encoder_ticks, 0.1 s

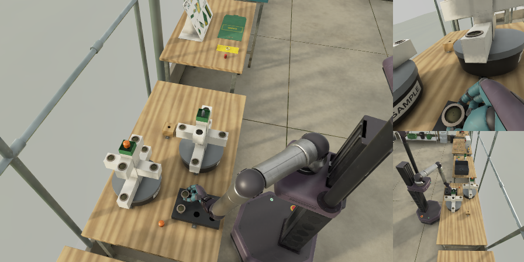R joints -58 82 -13 91 93 -45 53, 525 225 49, 73 19 -66, 26 -97 0, 16, tips 15 24 124, 15 67 125, 6 44 72, -10 40 64, -22 39 58. Torso joints 708. Base. Camera 238 796 1359, 25 -58 -78, -91 -41 2
1386,2980,1898,3078,3108,1532,2648,16,15,24,124,15,67,125,6,44,72,-10,40,64,-22,39,58,708,0,0,2048

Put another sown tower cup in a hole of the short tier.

1381,2950,1892,3104,3110,1537,2642,1,16,34,122,16,60,123,6,44,70,-10,40,61,-20,40,55,708,0,0,2048
